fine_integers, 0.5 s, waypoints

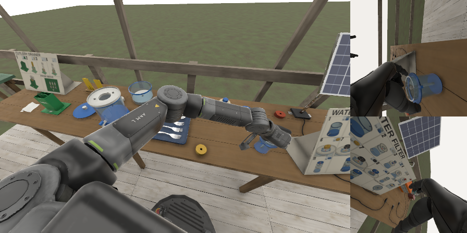R 500 -619 320, 7 -64 -76, 99 10 0, 96, tips 15 -12 123, 21 106 124, 4 106 125, -13 107 122, -28 104 102. L 525 -248 92, 61 -20 -77, 31 95 0, 55, tips 15 1 125, 15 -95 126, 6 -43 74, -10 -41 66, -21 -39 59. Base. Head 24 45. Camera 97 29 576, 60 29 -75, 40 -91 -3
49999,-61926,31960,17074,18928,-6244,9600,1505,-1206,12306,2108,10568,12423,398,10634,12532,-1252,10669,12162,-2813,10438,10222,52510,-24801,9191,3894,24196,-1368,5524,1516,110,12454,1458,-9497,12569,618,-4331,7393,-971,-4059,6571,-2145,-3948,5920,0,0,0,4173,7857

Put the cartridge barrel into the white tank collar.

49973,-61923,32000,17072,18909,-6230,9600,1492,-1200,12307,2112,10562,12425,393,10631,12533,-1256,10666,12164,-2815,10434,10224,52528,-24765,9222,3884,24172,-1351,3829,1525,-1100,12458,1483,-8378,12575,619,-4318,7337,-976,-4058,6584,-2116,-3940,5861,-1,0,0,4173,7857
